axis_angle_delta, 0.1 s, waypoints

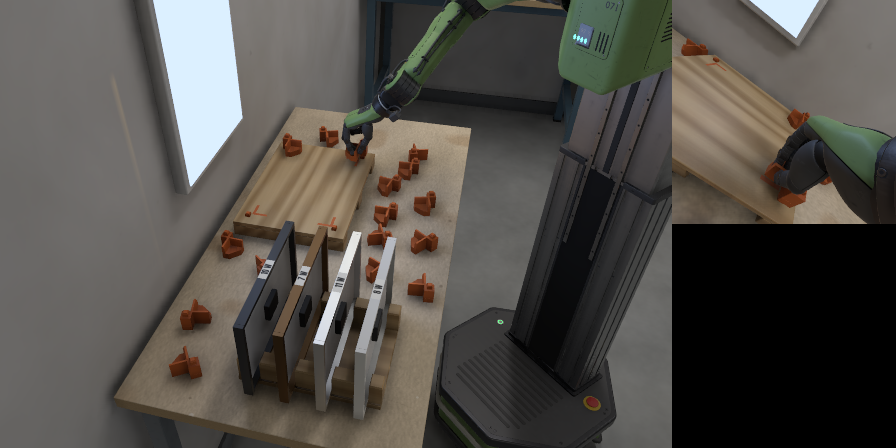R 283 -512 88, 2 -5 -100, 68 -73 5, 2, tips 15 37 124, 23 54 125, 6 54 126, -10 43 56. Base. Camera 1076 622 972, -41 -65 -64, -84 54 0

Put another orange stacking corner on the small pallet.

position: 0.0 0.0 -1.5; rotation: -0.63 -0.76 0.17 0.2; gripper: 0.0; thumb: 0.1 1.9 -0.7; index: -0.2 -1.0 -0.4; middle: -0.1 -1.0 -0.5; ring: 0.0 -0.1 0.1
base: 0.0 0.0 0.0
